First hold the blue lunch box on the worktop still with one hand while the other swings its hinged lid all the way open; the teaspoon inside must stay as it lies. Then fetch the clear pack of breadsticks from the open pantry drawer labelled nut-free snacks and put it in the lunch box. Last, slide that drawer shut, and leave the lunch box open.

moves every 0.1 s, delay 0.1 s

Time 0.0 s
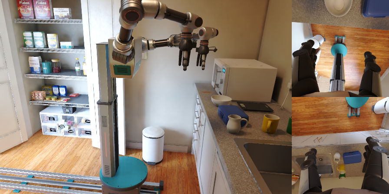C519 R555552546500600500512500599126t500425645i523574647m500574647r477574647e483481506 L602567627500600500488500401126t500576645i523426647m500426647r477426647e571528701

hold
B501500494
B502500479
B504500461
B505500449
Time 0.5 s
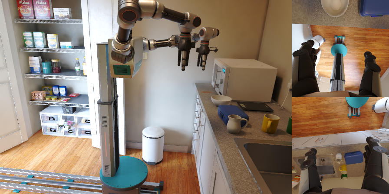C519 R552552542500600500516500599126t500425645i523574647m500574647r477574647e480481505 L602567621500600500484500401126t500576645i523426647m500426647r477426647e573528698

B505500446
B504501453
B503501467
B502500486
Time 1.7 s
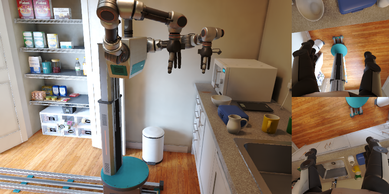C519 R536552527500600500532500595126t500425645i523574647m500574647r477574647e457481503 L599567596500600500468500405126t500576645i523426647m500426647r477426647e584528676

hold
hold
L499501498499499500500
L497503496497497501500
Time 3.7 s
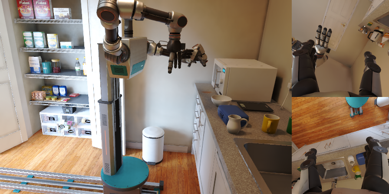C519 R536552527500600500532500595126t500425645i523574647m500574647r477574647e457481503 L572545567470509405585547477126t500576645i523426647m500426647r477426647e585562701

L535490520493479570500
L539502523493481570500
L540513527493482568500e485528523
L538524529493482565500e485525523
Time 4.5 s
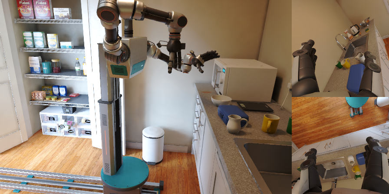C519 R536552527500600500532500595126t500425645i523574647m500574647r477574647e457481503 L603557590541497409432565467126t500576645i523426647m500426647r477426647e574582722

L509542529496484539500e489510515
L505538526497485533500e490508512
L502533523498486528500e492506510
L499526518498489521500e494504508
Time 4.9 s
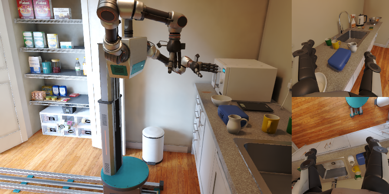C519 R536552527500600500532500595126t500425645i523574647m500574647r477574647e457481503 L607575602556520420417518447126t500576645i523426647m500426647r477426647e568587729

L498520513499492515500e496503506
L499512508500495509500e498501503
L500505504500498504500
hold
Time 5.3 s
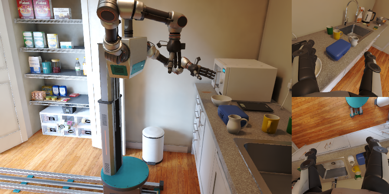C519 R536552527500600500532500595126t500425645i523574647m500574647r477574647e457481503 L607583608559530425422500438126t500576645i523426647m500426647r477426647e566589732

L500500500
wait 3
R500500497501501499500
R500499494502503497500
R499499490503505495500
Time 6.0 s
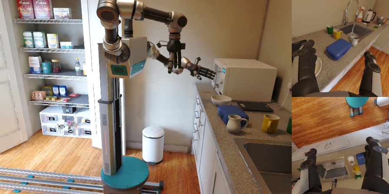C519 R536552526501600501533499594126t500425645i523574647m500574647r477574647e457481502 L607583608559531425422500438126t500576645i523426647m500426647r477426647e566589732

R498499486504506494500e482508493
R498499482505507493500e478511492
R499500480506509491500e475517489
R499502479508510489500e471523486
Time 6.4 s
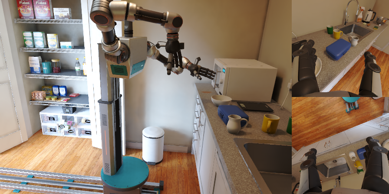C519 R536552520510599506541490591126t500425645i523574647m500574647r477574647e449485499 L607583608559531425422500438126t500576645i523426647m500426647r477426647e566589732

R499503477509511488500e470528485
R500505477511512487500e470535485
R503508479512511486500e471541485
R506511482513511485500e475547485
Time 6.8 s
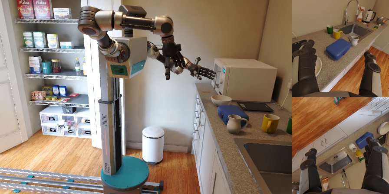C519 R536553511530594517552469580126t500425645i523574647m500574647r477574647e436498492 L607583608559531425422500438126t500576645i523426647m500426647r477426647e566589732

R511513487515511485500e479552485
R517513492518510484500e487559486
R524510499521509483500e495563488
R534503506524509481500e504564490
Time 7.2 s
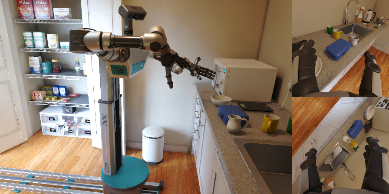C519 R542558505554578531552440560126t500425645i523574647m500574647r477574647e427521486 L607583608559531425422500438126t500576645i523426647m500426647r477426647e566588732

R544491511530509479500e514564492
R552476511536510477500e525564496
R559463505542512477500e537560499
R564458492548515480500e545556503
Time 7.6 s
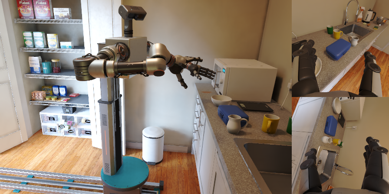C519 R560553509578538549534408518126t500425645i523574647m500574647r477574647e434550482 L607583608559531426422500438126t500576645i523426647m500426647r477426647e566588732

R568462480552517485500e552551508
R570476475553517492500e558545513
R574496479552516500500e563539518
R578516492549514508500e566531522
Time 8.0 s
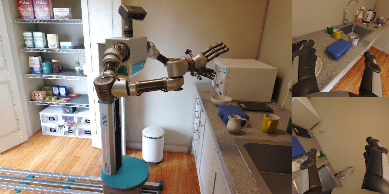C519 R590536503592485537510419442126t500425645i523574647m500574647r477574647e457571485 L607583608559531426422500438126t500576645i523426647m500426647r477426647e566589732

R580531511544510516500
R579543530539507523500e569513530
R571546542533506527500e566507534
R558546548526505529500e559500534
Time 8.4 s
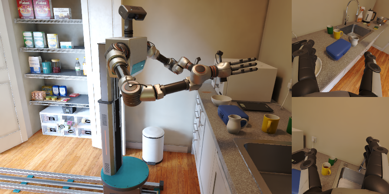C519 R625548506599490513510475404126t500425645i523574647m500574647r477574647e487580496 L607583608559531426422500438126t500576645i523426647m500426647r477426647e566589732

R543541546520504529500e551495533
R529535540515505528500e543491530
R518529534511505527500e537489528
R511524529508505525500e532489526
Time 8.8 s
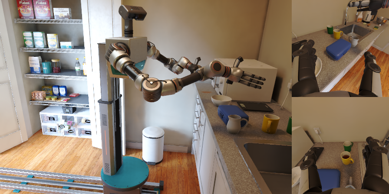C519 R646567527596528510507511401126t500425645i523574647m500574647r477574647e510578511 L607583608559531426422500438126t500576645i523426647m500426647r477426647e566589732

R505520525507505523500e527489524
R500516522505504521500e523489522
R497513520504503518500e519490520
R495511518503503516500e516491518
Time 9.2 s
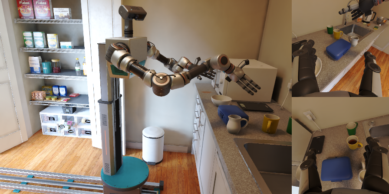C519 R648577539581558508494522403126t500425645i523574647m500574647r477574647e522574521 L607583608559531426422500438126t500576645i523426647m500426647r477426647e566589732

R495507516502502513500e514492515
R495506514502501511500e511493512
R495504510501501509500e508494510
R496502507500501506500
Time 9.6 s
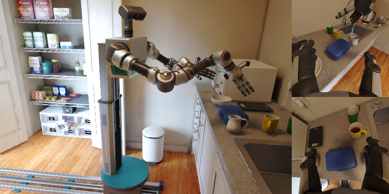C519 R646581546568573509486525404126t500425645i523574647m500574647r477574647e528571528 L607583608559531425422500438126t500576645i523426647m500426647r477426647e566589732

R498502504500500503500
hold
hold
Lt500499500i500498499m500502500r500502500
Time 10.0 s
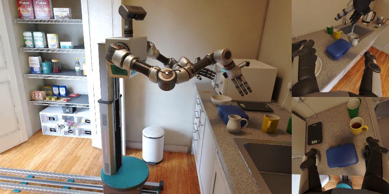C519 R645582548564576509485524404126t500425645i523574647m500574647r477574647e529570530 L607583608559531425422500438126t500576645i523426647m500426647r477426647e566588732

Lt500501498i500497498m500504500r500504500
Lt500501498i500497499m500508502r500512503
Lt500500499m500509502r500513503
Lt500497500m500510502r500513503
Lt500495501m500508501r500510501
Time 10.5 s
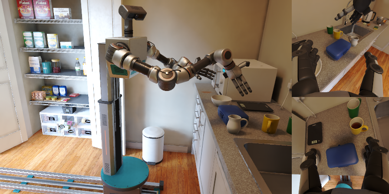C519 R645582548564576509485524404126t500425645i523574647m500574647r477574647e529570530 L607583608559531425422500438125t500576644i523423645m500433648r477435649e566588732

Lt500495501m500507500r500508500
Lt500495501m500506500r500506500
Lt500494500m500506499r500506499
Lt500494500m500506499r500506499
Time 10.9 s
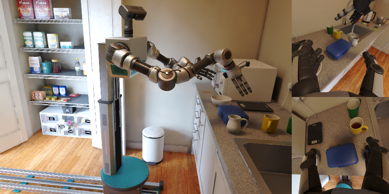C519 R645582548564576509485524404126t500425645i523574647m500574647r477574647e529570530 L607583608559531425422500438110t500570645i523423645m500443649r477447650e566588732

Lt500494500m500506499r500506499
Lt500492500m500507499r500506498
Lt500491500m500506499r500506498
Lr500505498
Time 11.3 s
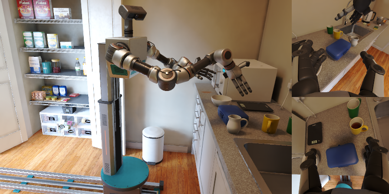C519 R645582548564576509485524404126t500425645i523574647m500574647r477574647e529570530 L607583608559531425422500438096t500563645i523423645m500450648r477454648e566588732

R500504500e500505500 L500504500r500503499e501505499
R500512500e500512500 L500512500e501512499
R500520500e500519500 L500520500e500519499
R501525500e500523501 L501525500e499523499
